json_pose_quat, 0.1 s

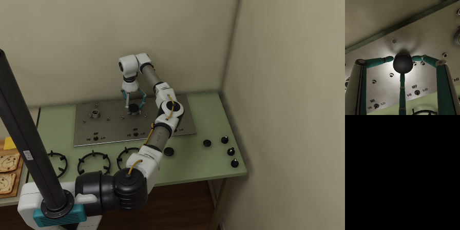R 700 -235 42, 0 -1 -100, -79 -61 1, 62, tips 0 -37 199, 33 19 199, -32 18 199. Base. Camera -443 -243 1227, 66 -12 -74, -15 -99 3
{"arm": {"position": [0.700, -0.235, 0.042], "rotation": [0.004, 0.897, -0.443, 0.000], "gripper": 0.062, "thumb": [0.000, -0.037, 0.199], "index": [0.033, 0.019, 0.199], "middle": [-0.032, 0.018, 0.199]}, "base": [0.000, 0.000, 0.000]}

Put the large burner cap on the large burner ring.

{"arm": {"position": [0.698, -0.237, 0.048], "rotation": [0.005, 0.897, -0.443, 0.004], "gripper": 0.066, "thumb": [0.000, -0.040, 0.199], "index": [0.035, 0.020, 0.199], "middle": [-0.035, 0.020, 0.199]}}
